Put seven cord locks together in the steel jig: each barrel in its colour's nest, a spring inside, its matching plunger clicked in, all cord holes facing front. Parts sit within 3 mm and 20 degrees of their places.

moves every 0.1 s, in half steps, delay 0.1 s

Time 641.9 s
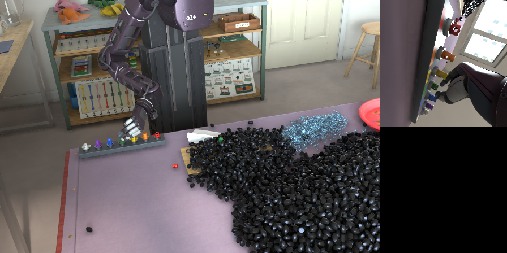C530 R427672543417543464540500409007t513526605i513553606m505537562r492533555l482533550e410634628

hold
hold
hold
hold
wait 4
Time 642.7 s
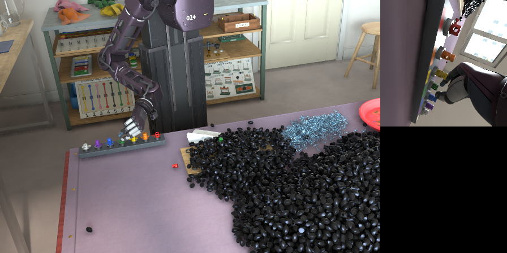C530 R427672543417543464540500409007t513526605i513553606m505537562r492534555l482533550e410634628

hold
hold
hold
hold
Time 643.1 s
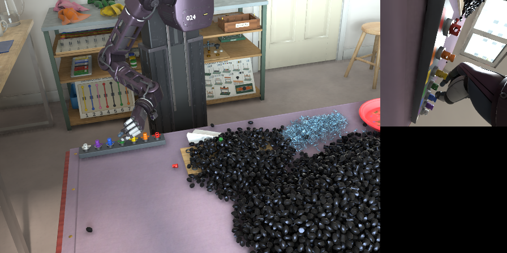C530 R427672543417543464540500409007t513526605i513553606m505537562r492534555l482533550e410634628

hold
hold
hold
hold
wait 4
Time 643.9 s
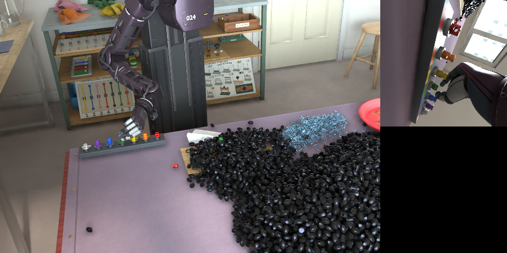C530 R427672543417543464540500409007t513526605i513553606m505537562r492534555l482533550e410634628

hold
hold
hold
R503492499
R503482499e508504512
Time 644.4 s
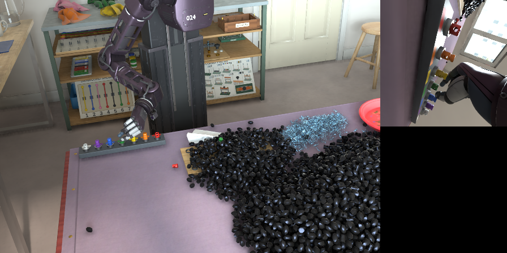C530 R428672543417543464540500409007t513526605i513553606m505537562r492534555l482533550e410634628

R502474501e517506522
R503468497t500499500i499501500e519508521
R512460481502502496500e522514500
R524458460504504491500e528522471
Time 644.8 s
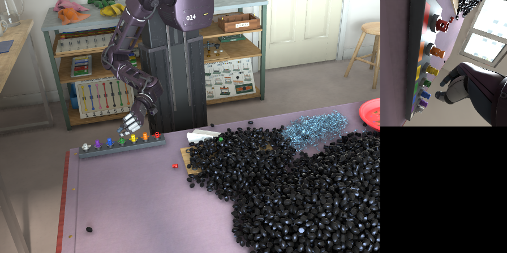C530 R428665542418544464540500408007t513525605i513553606m505537562r492534555l482533550e414636631

R537466433507506483500e533530433
R546478411510504476500
R552486403514502471500
R551488405517502466500
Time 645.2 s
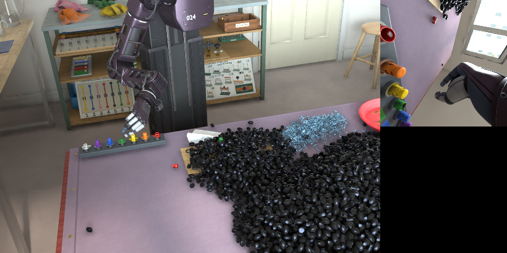C530 R437661526424558470537501407008t513525605i513554606m505537562r492534555l482533550e422641614

R548492414517500464500
R543492420517498464500
R540492426517496466500
R541494430517494466500
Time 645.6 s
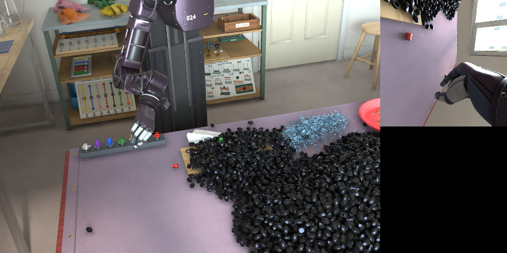C530 R446660509441578479538503408008t513525605i513554606m505537562r492534555l482533550e429642595

R539496434517494464500
R538496436516494463500
R539496438516494463500
R538496440515492465500
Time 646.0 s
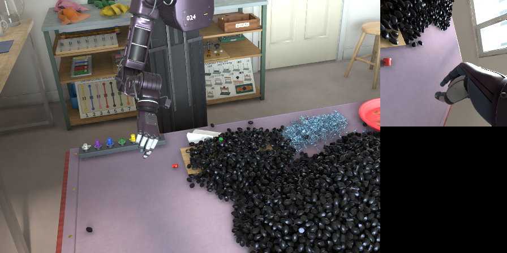C530 R455660495466593488543504410008t513525605i513554606m505537562r492534555l482533550e435638581

R543496440515490465500
R547496442515490465500
R556498441513488464500
R565498443511488468500
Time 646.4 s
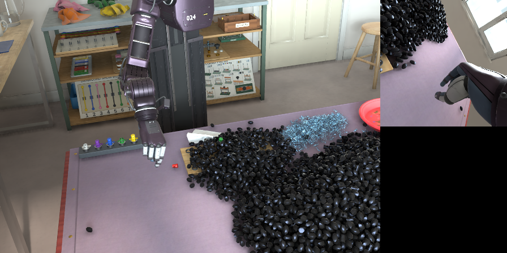C530 R464660484488599496550503413008t513525605i513554606m505537562r492534555l482533550e442631568

R578498459507490479500
R586500482504496491500
R586500517499508506500
R579500544497518516500
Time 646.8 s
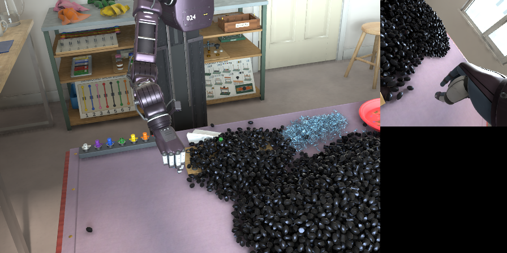C530 R483660480494600499550503414008t513525605i513554606m505537562r492534555l482533550e452627562

R558498553497522516500
R540500550501520513500
R528498542502518512500
R528494540502514510500e463492491
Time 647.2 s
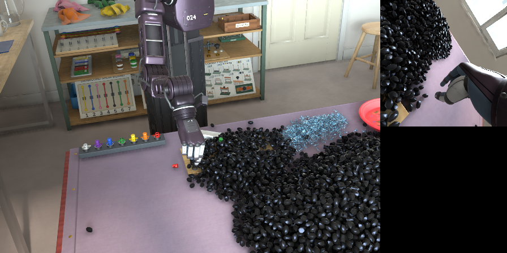C530 R490660489486599501539506408008t513525605i513554606m505537562r492534555l482533550e459632568

R530492541501514507500e403454452
R518502545504514506500e390428436
R509508545507514503500e422424443
R512504544508514501500e449422446
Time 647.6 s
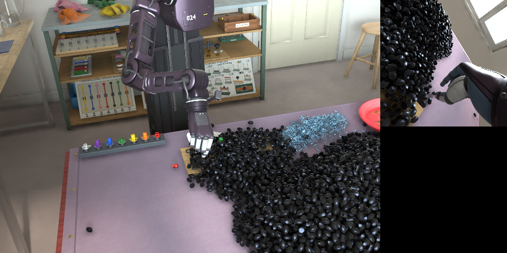C530 R495660497481598504530509405008t513525605i513554606m505537562r492534555l482533550e442621558

R514500543508514501500e469422450
R518500555508516501500e485412448
R523502573511522500500e499400447
R523504588512524497500e513406453
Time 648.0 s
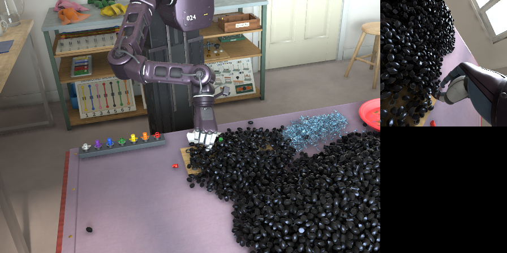C530 R499660508481598510518514403008t513525605i513554606m505537562r492534555l482533550e438604548

R523504599513524495500e521422466
R523508603515522491500e523444477
R522518601514518487500e523466486
R519528584513514486500e519480491
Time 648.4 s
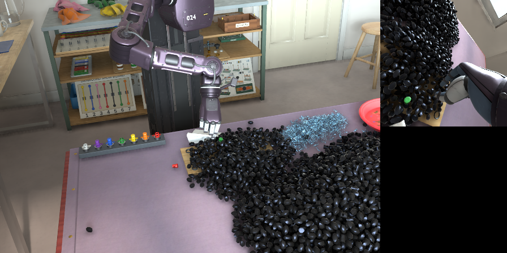C530 R504663528490597520505521402008t513525605i513554606m505537562r492534555l482533550e443592542

R511534550508508491500e518490494
R505530519504504495500e514496497
R501518503e507498499
hold
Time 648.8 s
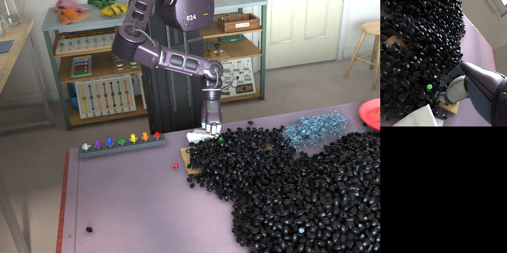C530 R506668535495597524502524403008t513525605i513554606m505537562r492534555l482533550e446591542

hold
R501498503
hold
hold
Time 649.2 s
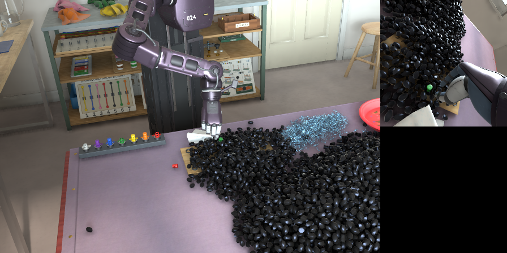C530 R506669535495597524502524403008t513525605i513554606m505537562r492534555l482533550e446591542

hold
R500498504
hold
hold
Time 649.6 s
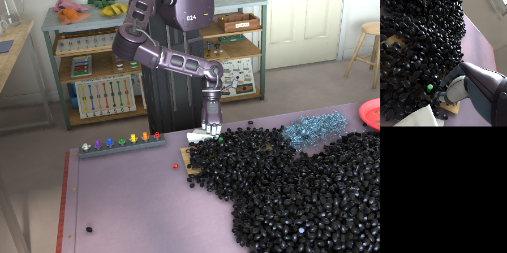C530 R506668535495597524502524403008t513525605i513554606m505537562r492534555l482533550e446591542

hold
R501500503500498500500
R509504504500488500500e510492498
R517508505502476501500e522484494
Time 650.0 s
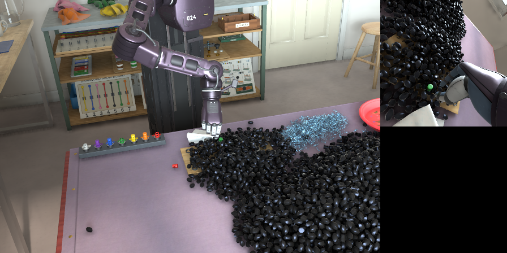C530 R506669535494597524505525403008t513525605i513554606m505537562r492534555l482533550e446591541

R524510506501470503500e524488495
R523510508501472503500e519496497
R516512504500482500500
R506514502
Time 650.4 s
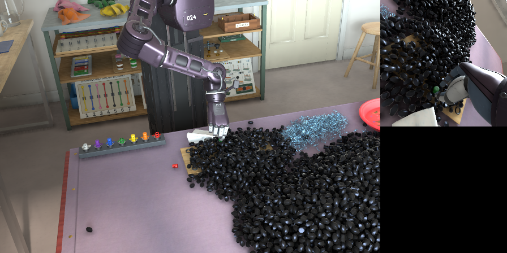C530 R510672536489597524523526406008t513525605i513554606m505537562r492534555l482533550e450589541

R501510503
hold
hold
hold
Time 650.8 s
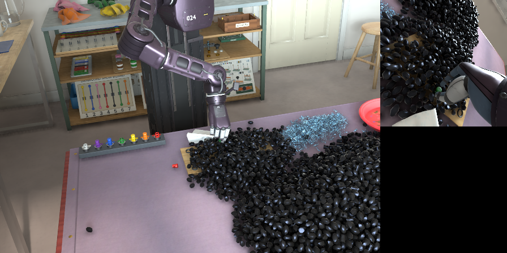C530 R510673536489597524523525406008t513525605i513554606m505537562r492534555l482533550e451590541

R499502502t500501500i500499500
R499506502502500501500
R499508502
R500506504
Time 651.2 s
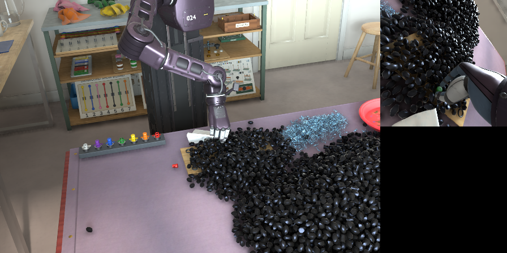C530 R510674536489596524523526406006t513526605i513552606m505537562r492534555l482533550e451591541

hold
R501502503
hold
Rt500505500i501495500
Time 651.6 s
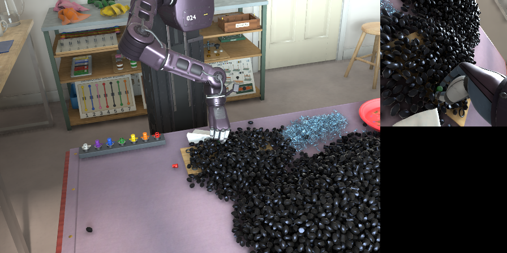C530 R510674536489596524523526406006t513526605i513552606m505537562r492534555l482533550e451591541

Ri501494500
Rt500506500i501494500
Rt500505499i500495499
Rt501506498i501494498m500500499r500500499l500500499
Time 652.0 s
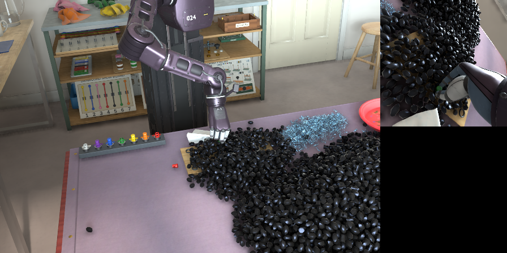C530 R510674536489596524523526406003t512528605i513550607m505537562r492534555l482533550e451591541

Ri501493498m500500498r500500498
hold
hold
R502496501
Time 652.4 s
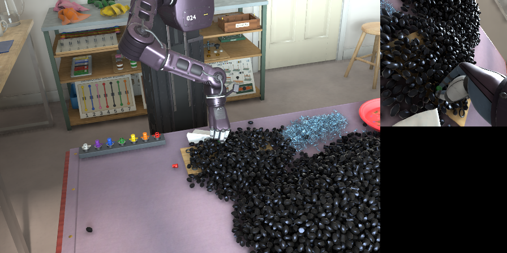C530 R510674536489596524523526406003t513528605i513549606m505537560r492534554l482533549e451591541

R502492501
R504490500
R505486498
R505476498
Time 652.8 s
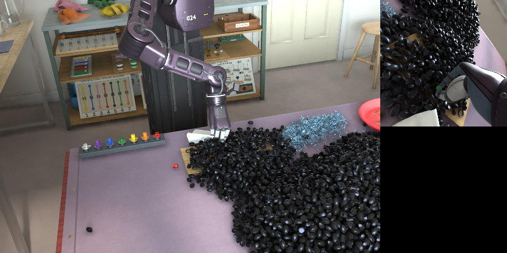C530 R511673536489596524523526406002t513528605i513549606m505537560r492534554l482533549e451590541

R504470500
R503478503
R501490503
hold
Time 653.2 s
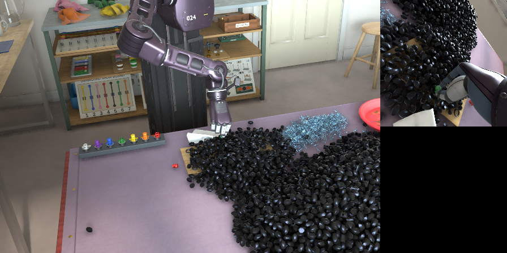C530 R511668536489596524523526406002t513529605i513548606m505537560r492534554l482533549e450588540

hold
hold
hold
hold
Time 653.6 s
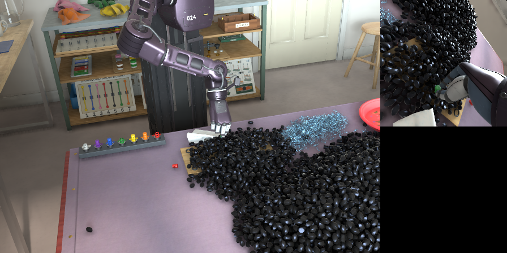C530 R511668536489596524523526406001t513529605i513548606m505537560r492534554l482533549e450588540

hold
hold
hold
Rl501500499
Rt499501501i500498500m500500502r500500502l500500501
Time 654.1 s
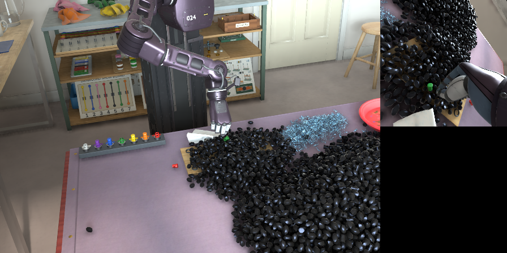C530 R511669536489596524523526406000t513533604i514544605m505537560r492534554l482533549e450588540

Rt499502501
Rt499503501
Rt500502500i500499500
Rt500503499i500497499m500500499r500500499
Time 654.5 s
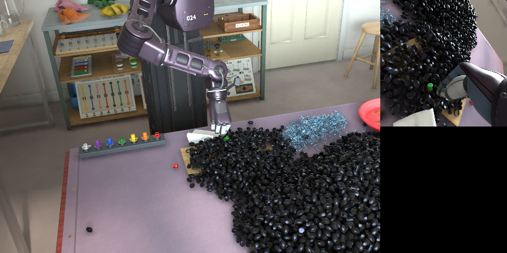C530 R511669536489596524523526406000t512533605i514544606m505537562r492534555l482533550e450588540

Rt501503499i501496499l501500499
Rt500503499m500500498r500500498
hold
hold
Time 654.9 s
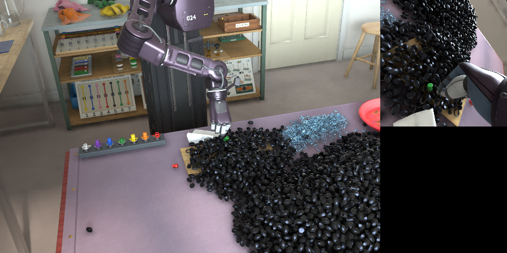C530 R511669536489596524523526406000t513534605i514543606m505537560r492534553l482533549e450588540

Rl500500499
hold
hold
hold
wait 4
